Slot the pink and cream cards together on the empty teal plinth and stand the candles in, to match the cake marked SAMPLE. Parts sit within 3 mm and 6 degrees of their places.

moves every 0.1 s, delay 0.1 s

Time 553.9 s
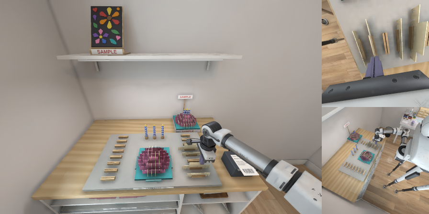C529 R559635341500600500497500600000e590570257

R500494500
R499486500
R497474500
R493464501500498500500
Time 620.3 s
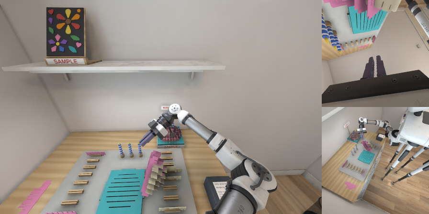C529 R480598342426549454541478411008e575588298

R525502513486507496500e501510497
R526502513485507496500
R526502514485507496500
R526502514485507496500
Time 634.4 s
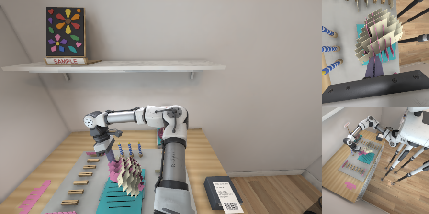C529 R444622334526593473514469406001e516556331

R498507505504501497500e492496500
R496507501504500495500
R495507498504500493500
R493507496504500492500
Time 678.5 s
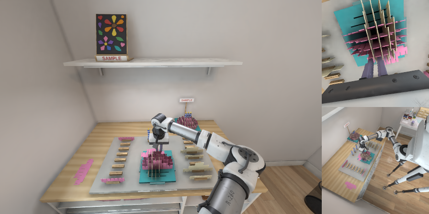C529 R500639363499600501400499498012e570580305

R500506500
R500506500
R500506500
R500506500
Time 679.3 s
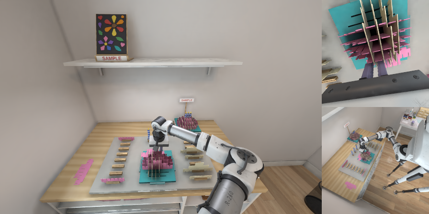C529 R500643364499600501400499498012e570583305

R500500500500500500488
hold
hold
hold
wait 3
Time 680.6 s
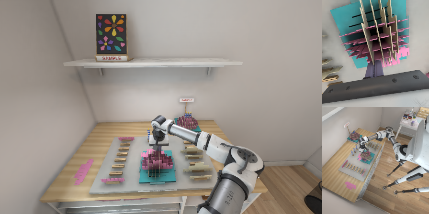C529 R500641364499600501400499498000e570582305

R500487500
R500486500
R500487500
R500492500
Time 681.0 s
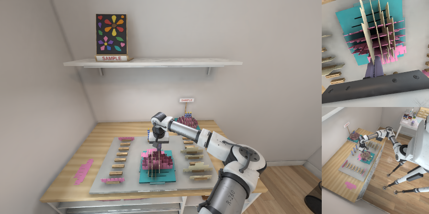C529 R500636364499600501400499498000e570579305

hold
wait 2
R500499500
R500494500
R500486500
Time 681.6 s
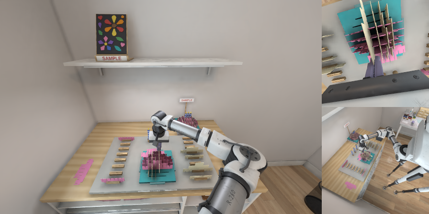C529 R500635363499600501400499498000e570578305

R500474500
R502466500
R509470498500503500500
R519479497500508500500
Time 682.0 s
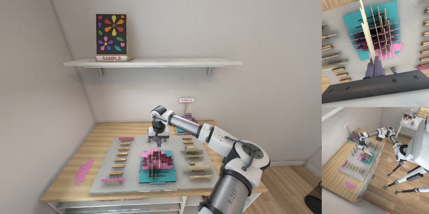C529 R500625363499600501400499498000e569573304

R535488495500518500500
R547493493500527500500
R552497492500533500500e523500466
R550498492500536500500
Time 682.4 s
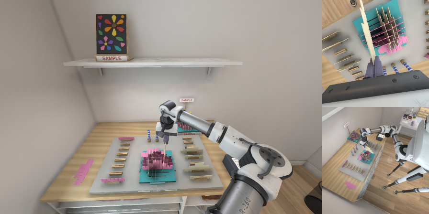C529 R513619361499600502402499521000e576570295

R548500493500537499500
R547500493500537499500
R547501493500537499500
R548503493501538499500
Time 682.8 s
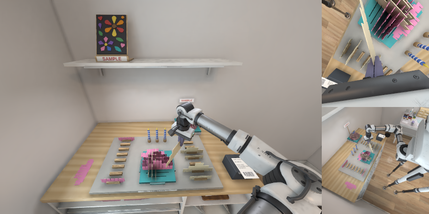C529 R534619358501600502426499567000e583570282

R549507493500537499500
R551511492500536499500
R549520492500531499500
R545529493500525499500
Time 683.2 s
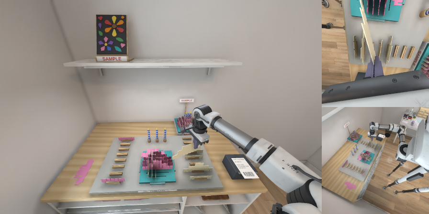C529 R554622355502600502471499596000e587569271

R532537495500516499500
R519539497500508500500
R507532499500503500500
R502521500
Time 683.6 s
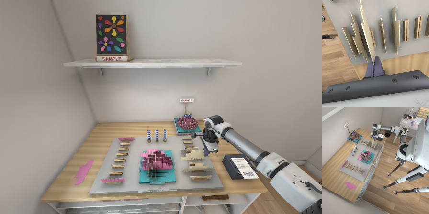C529 R569636352503600501497499600000e590576265

R500509501
R500503500
hold
hold
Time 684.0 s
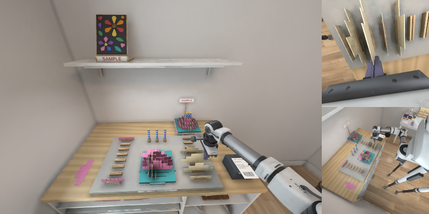C529 R569641352504600501498499600000e590578265

R499501500
R499503500
R499504500
R500504500
R500503500
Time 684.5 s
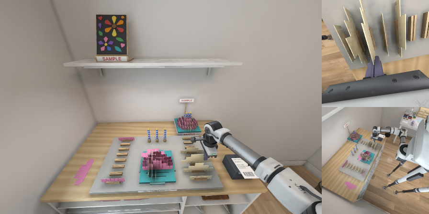C529 R569642352504600501498499600000e590579265

R500502500
R500502500
R500503500
hold
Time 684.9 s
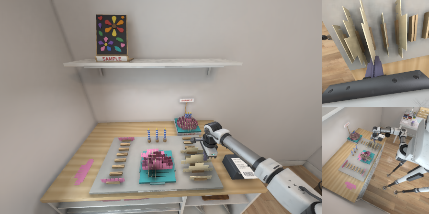C529 R569643352504600501498499600000e590579265

R500501500
hold
hold
R500501500500500501500
R501503500500500502500e501506499
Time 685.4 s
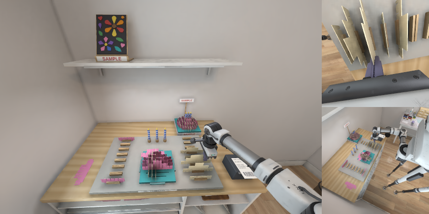C529 R569644352504600501498499600000e590580265

R501505500500500502500e500507500
R501506500500500502500e500506500
R500506500e500507499
R500505500e500504500
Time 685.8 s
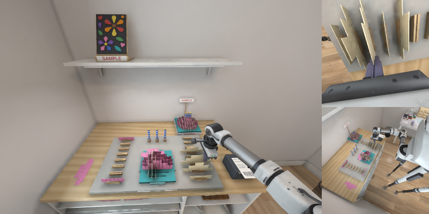C529 R569646352501600501498499600000e590581265

R500504500
hold
R500501500
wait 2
R500500500500500500512
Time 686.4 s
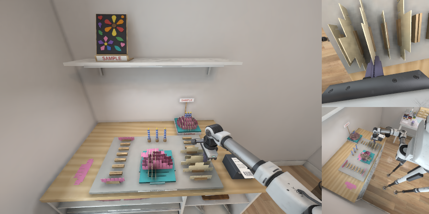C529 R569647352500600501498499600000e590583264

hold
hold
hold
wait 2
R500498500
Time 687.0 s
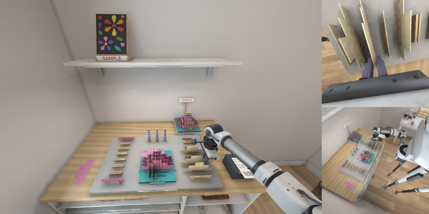C529 R569647352500600501498499600012e590583264

R500492500
R500482500
R500470500
R496464500500499500500
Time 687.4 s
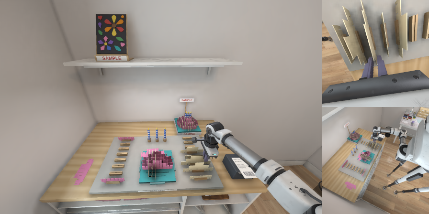C529 R569642352500600501498499600012e590581264

R487466501500495500500
R474474504500489500500
R459482506500480500500
R449488508500472500500
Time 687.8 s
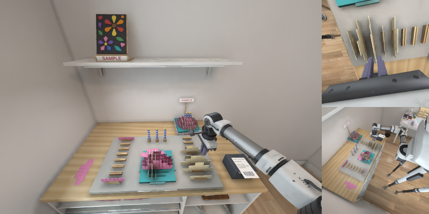C529 R562629353500600501487499599012e589574266

R445492508500466500500
R446496507500463500500
R448498507500462500500
R450499507500463500500
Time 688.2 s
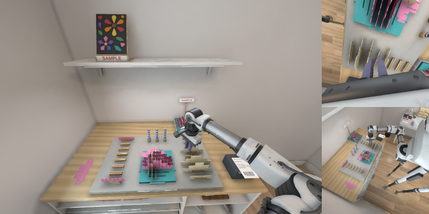C529 R539626357500600501441499581012e586572277

R450500507500463500500
R449501508500463500500
R446502508500463500500
R446503508500465501500
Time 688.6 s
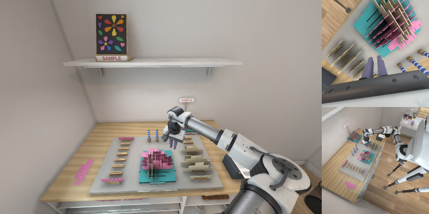C529 R518626360500600501408500539012e579572291

R447505507500470501500
R455509507501478500500
R470517505501487500500
R484521502500494500500
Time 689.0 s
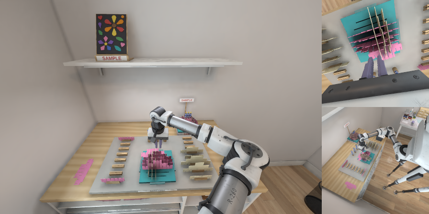C529 R498629363500600501400500501012e569574305

R494520501500498501500e496514505
R498515500e501512502
hold
hold
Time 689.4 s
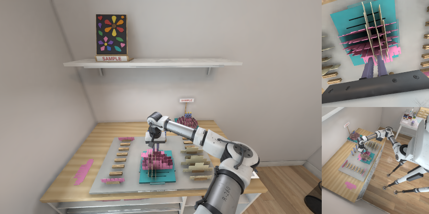C529 R495637363499600501400499498012e567579308

hold
R500501501
R500503501
R500505500
R500506500
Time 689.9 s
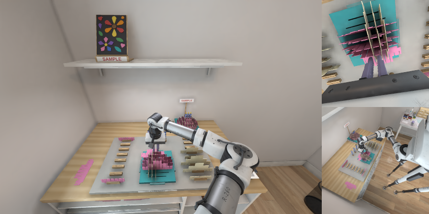C529 R495638364499600501400499498012e567580308

R500506500
R500506500
R500506500
R500506500
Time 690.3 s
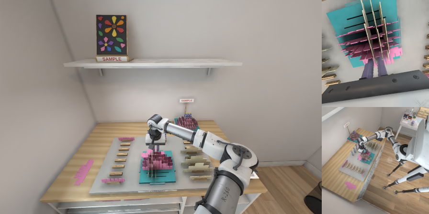C529 R495640364499600501400499498012e567581308

R500506500
R500506500
R500506500
R500505500
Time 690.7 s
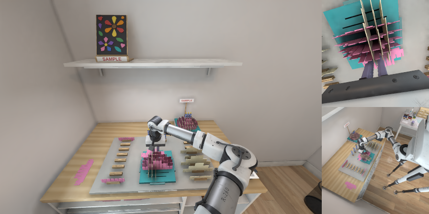C529 R495643364499600501400499498012e567582308

R500503500
hold
hold
R500500500500500500488
hold
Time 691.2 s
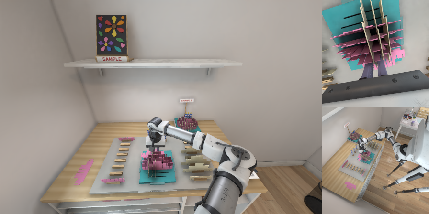C529 R495644364499600501400499498012e567583308

hold
hold
hold
hold
R500498500
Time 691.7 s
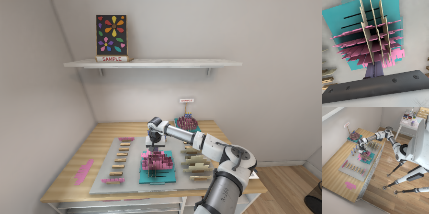C529 R495644364499600501400499498000e567583308

R500496500
R500493500
R500491500
R500488500
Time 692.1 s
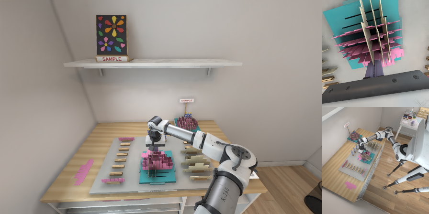C529 R495642364499600501400499498000e567582308

R500487499
R500486499
R500487500
R500492501
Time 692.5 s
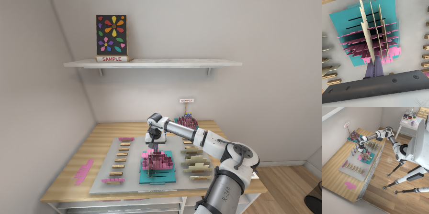C529 R495637363499600501400499498000e567579308

hold
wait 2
R500499500
R500494500
R500488500
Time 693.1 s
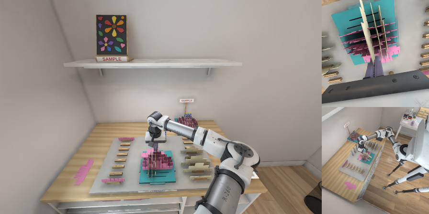C529 R495636364499600501400499498000e567578308

R500477500
R501469500
R506471502500502499500
R514479504500506499500
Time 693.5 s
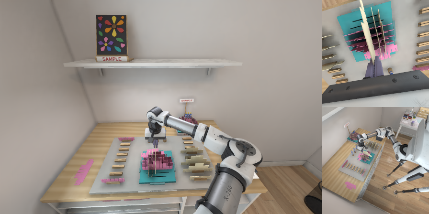C529 R495627363499600501400499498000e567574307

R528487508500513500500
R540493512500520501500
R548496514500526500500
R550498515500531499500
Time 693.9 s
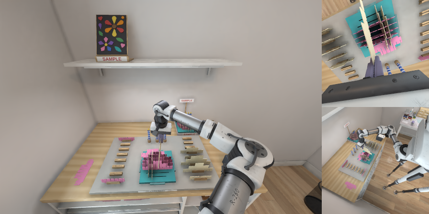C529 R506621366499600501401499515000e570570303

R550498514501534499500e511500485
R548499514501535499500
R546500513501535500500
R546500513501534499500
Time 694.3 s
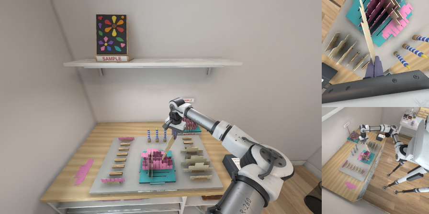C529 R526619372501600502419500558000e575570296

R547502513501534499500
R548505514500534499500
R548510514500533499500
R548514514500530499500
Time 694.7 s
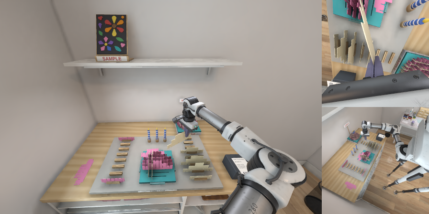C529 R546620378502600502457500590000e577569293

R545522513500525499500
R539529511501519499500
R526536508501511499500
R514536504500505500500
